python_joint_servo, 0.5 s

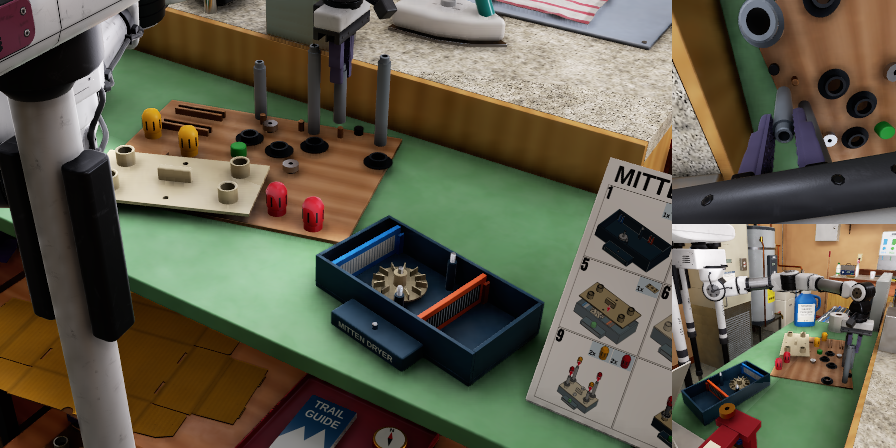R joints -27 97 95 58 82 90 60, 903 -20 115, 0 1 -100, -100 0 0, 20. Torso joints 611. Base. Camera -363 -627 768, 75 36 -56, 45 -90 2
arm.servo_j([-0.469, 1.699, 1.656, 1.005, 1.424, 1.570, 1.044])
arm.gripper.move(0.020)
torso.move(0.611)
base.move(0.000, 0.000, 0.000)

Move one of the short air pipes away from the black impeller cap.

arm.servo_j([-0.629, 1.762, 1.601, 1.473, 1.381, 1.560, 0.794])
arm.gripper.move(0.000)
